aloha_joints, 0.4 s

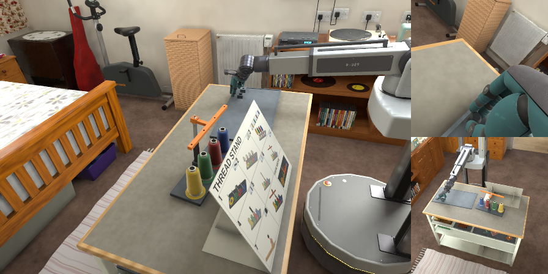R joints -1 84 143 -34 -63 83, 763 -76 45, 19 8 -98, 37 -93 0, 11, tips 16 35 122, 23 60 122, 6 61 123, -8 30 72, -17 31 62. Torso joints 622. Base. Camera 406 1158 703, 32 -74 -59, -93 -35 -8
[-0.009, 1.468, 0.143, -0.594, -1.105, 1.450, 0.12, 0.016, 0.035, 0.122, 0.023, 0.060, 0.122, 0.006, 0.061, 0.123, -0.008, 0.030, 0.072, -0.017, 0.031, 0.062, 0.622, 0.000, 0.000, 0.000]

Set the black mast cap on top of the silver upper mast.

[-0.010, 1.510, 0.141, -0.583, -1.140, 1.423, 0.00, 0.016, 0.042, 0.119, 0.023, 0.057, 0.121, 0.006, 0.057, 0.121, -0.008, 0.028, 0.066, -0.016, 0.031, 0.058, 0.622, 0.000, 0.000, 0.000]
